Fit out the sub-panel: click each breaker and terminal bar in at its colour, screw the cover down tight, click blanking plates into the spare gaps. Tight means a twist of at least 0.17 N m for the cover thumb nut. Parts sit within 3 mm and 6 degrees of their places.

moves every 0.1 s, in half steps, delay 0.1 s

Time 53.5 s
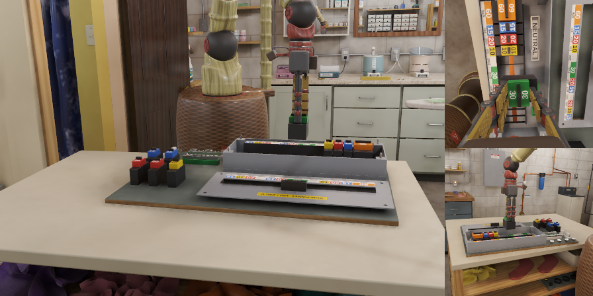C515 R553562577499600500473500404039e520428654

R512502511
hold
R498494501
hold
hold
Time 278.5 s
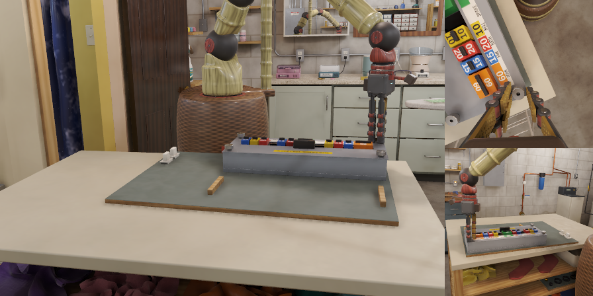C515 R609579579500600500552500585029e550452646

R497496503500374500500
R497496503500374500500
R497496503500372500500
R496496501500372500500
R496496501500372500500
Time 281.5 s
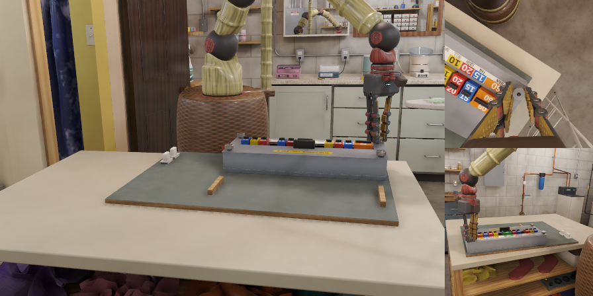C515 R608580579500600501597500525022e550452646

R500494503500622500500
R500494503500628500494
R500494503500628500500
R500494500500628500500
R500494500500628500500
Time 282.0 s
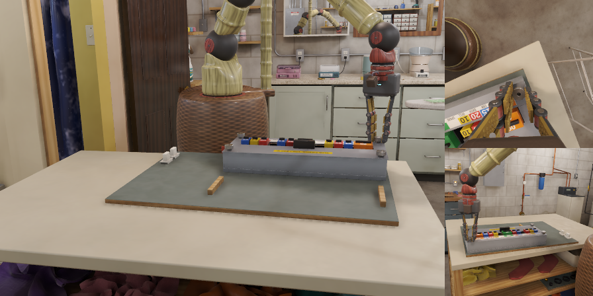C515 R608580579500600500568501427022e551452646

R498494501500628500500
R498494501500628500500
R498494501502628499500
R498494501502628499500
R498494501499628498500
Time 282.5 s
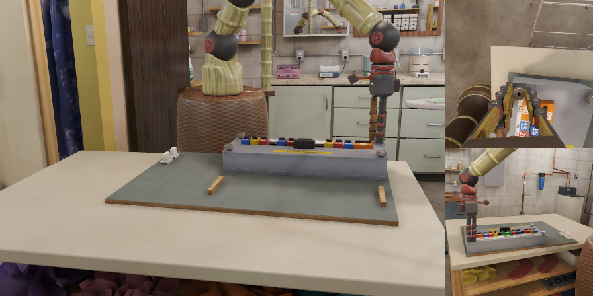C515 R608580579499600501466500406022e551452646

R498494501499628498500
R498494501502628499500
R498494501502628499500
R497494503500628500500
R497494503499628498500
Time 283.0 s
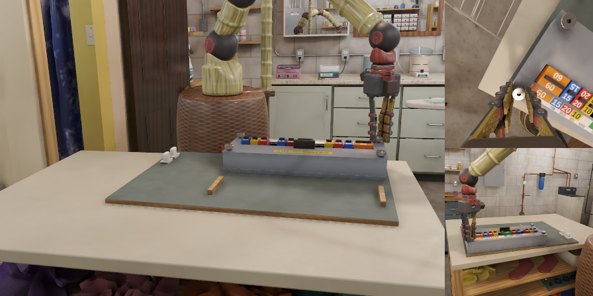C515 R608580579499600501401499488022e551452646

R497494503499628498500
R498494504500628500500
R498496504500628500500
R498496504500628500500
R498496504500628500500
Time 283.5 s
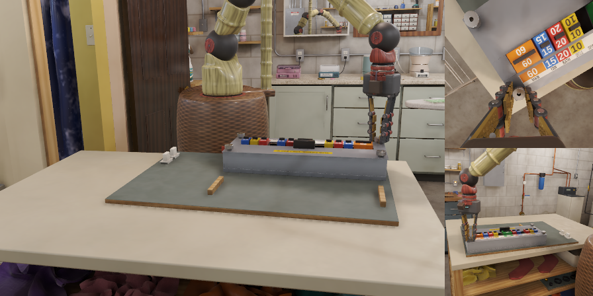C515 R608580579500600501445499583022e551452646

R498496504500628500500
R500496503500628500500
R500496503500628500500
R500496503500618500510
R500496503500578500507
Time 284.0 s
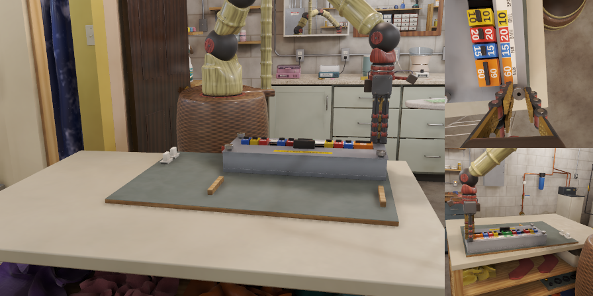C515 R608580579499600500548500588022e551452646

R500496503500534500500
hold
Re499520498
hold
hold
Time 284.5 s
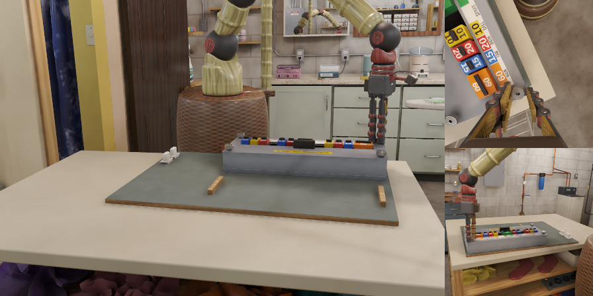C515 R609580579499600500560500580029e551453646

hold
R497496503
hold
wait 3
R497496503499450498500
R497496503499402498500
